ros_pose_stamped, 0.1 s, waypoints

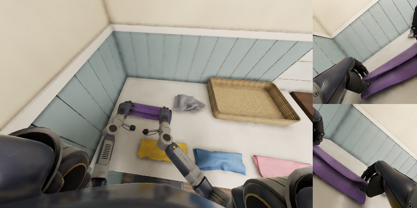R 462 22 39, 58 6 -81, 81 3 59, 15, tips 15 32 124, 21 62 127, 4 62 126, -14 63 123, -30 64 111. L 475 235 40, 59 -7 -81, -81 5 -59, 16, tips 15 -32 124, 21 -64 127, 4 -63 126, -14 -62 122, -30 -64 111. Base. Head 8 55. Camera 103 11 662, 57 8 -82, 14 -99 0
right_pose: {position: {x: 0.4617, y: 0.0216, z: 0.0393}, orientation: {x: 0.655, y: 0.690, z: 0.235, w: 0.200}}
right_gripper: {position: 0.0151}
right_thumb: {thumb_x: 0.0151, thumb_y: 0.0323, thumb_z: 0.1241}
right_index: {index_x: 0.0211, index_y: 0.0623, index_z: 0.1267}
right_middle: {middle_x: 0.0039, middle_y: 0.0625, middle_z: 0.1258}
right_ring: {ring_x: -0.0136, ring_y: 0.0629, ring_z: 0.1228}
right_little: {little_x: -0.0295, little_y: 0.0644, little_z: 0.1105}
left_pose: {position: {x: 0.4752, y: 0.2348, z: 0.0400}, orientation: {x: -0.645, y: 0.698, z: -0.238, w: 0.201}}
left_gripper: {position: 0.0162}
left_thumb: {thumb_x: 0.0152, thumb_y: -0.0321, thumb_z: 0.1240}
left_index: {index_x: 0.0212, index_y: -0.0639, index_z: 0.1267}
left_middle: {middle_x: 0.0041, middle_y: -0.0627, middle_z: 0.1257}
left_ring: {ring_x: -0.0136, ring_y: -0.0620, ring_z: 0.1222}
left_little: {little_x: -0.0298, little_y: -0.0636, little_z: 0.1105}
base: {forward: 0.0000, left: 0.0000, turn_left: 0.000}
head: {pan: 0.139, tilt: 0.958}

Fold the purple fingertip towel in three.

right_pose: {position: {x: 0.4616, y: 0.0214, z: 0.0393}, orientation: {x: 0.655, y: 0.690, z: 0.235, w: 0.200}}
right_gripper: {position: 0.0405}
right_thumb: {thumb_x: 0.0147, thumb_y: 0.0181, thumb_z: 0.1244}
right_index: {index_x: 0.0211, index_y: 0.0753, index_z: 0.1247}
right_middle: {middle_x: 0.0039, middle_y: 0.0745, middle_z: 0.1248}
right_ring: {ring_x: -0.0133, ring_y: 0.0704, ring_z: 0.1222}
right_little: {little_x: -0.0282, little_y: 0.0735, little_z: 0.1097}
left_pose: {position: {x: 0.4752, y: 0.2348, z: 0.0402}, orientation: {x: -0.645, y: 0.698, z: -0.238, w: 0.201}}
left_gripper: {position: 0.0407}
left_thumb: {thumb_x: 0.0152, thumb_y: -0.0191, thumb_z: 0.1240}
left_index: {index_x: 0.0212, index_y: -0.0749, index_z: 0.1247}
left_middle: {middle_x: 0.0040, middle_y: -0.0744, middle_z: 0.1249}
left_ring: {ring_x: -0.0136, ring_y: -0.0700, ring_z: 0.1221}
left_little: {little_x: -0.0282, little_y: -0.0741, little_z: 0.1093}
base: {forward: -0.0002, left: 0.0000, turn_left: 0.000}
head: {pan: 0.140, tilt: 0.943}
